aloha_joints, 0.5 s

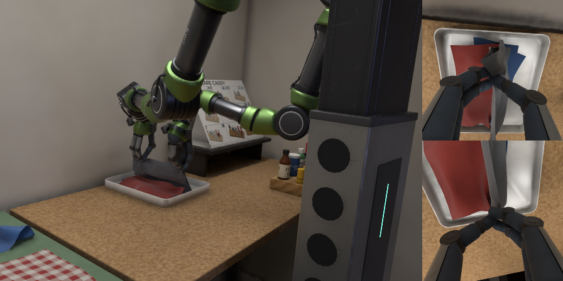R joints -20 8 96 32 -95 108, 480 -34 906, 2 -13 -99, 13 -98 13, 0, tips 0 -3 141, 12 3 143, -12 6 145. L joints -16 29 63 37 -72 106, 654 -3 903, 10 -1 -99, 13 -99 2, 0, tips 0 5 142, 12 -6 145, -12 -7 145. Torso joints 715. Base. Camera -419 752 1226, 69 -70 -19, -71 -71 6
[-0.274, 0.510, 1.103, 0.648, -1.263, 1.851, 0.00, 0.000, 0.005, 0.142, 0.012, -0.006, 0.145, -0.012, -0.007, 0.145, -0.349, 0.135, 1.682, 0.553, -1.665, 1.881, 0.00, 0.000, -0.003, 0.141, 0.012, 0.003, 0.143, -0.012, 0.006, 0.145, 0.715, 0.000, 0.000, 0.000]

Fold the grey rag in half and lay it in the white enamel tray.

[-0.371, 0.596, 1.077, 0.467, -1.320, 1.996, 0.00, 0.000, -0.008, 0.135, 0.012, 0.005, 0.139, -0.012, 0.005, 0.139, -0.260, 0.136, 1.769, 0.629, -1.772, 1.868, 0.00, 0.000, 0.009, 0.135, 0.012, -0.004, 0.140, -0.012, -0.006, 0.139, 0.715, 0.000, 0.000, 0.000]
